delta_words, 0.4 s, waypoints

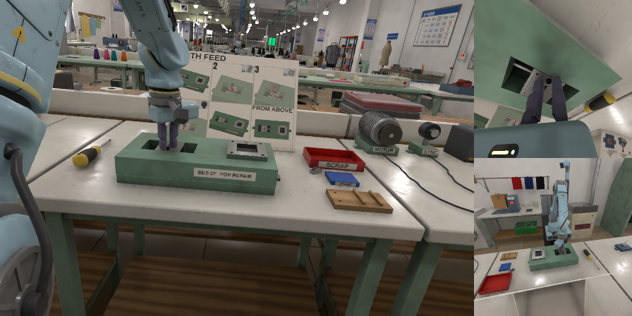R -142 219 619, 0 100 0, -71 0 -70, 15. Base. Camera 298, 3 36 93, 100 -8 0

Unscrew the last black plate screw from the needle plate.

R left 1 away 6 cw 55 B500500500
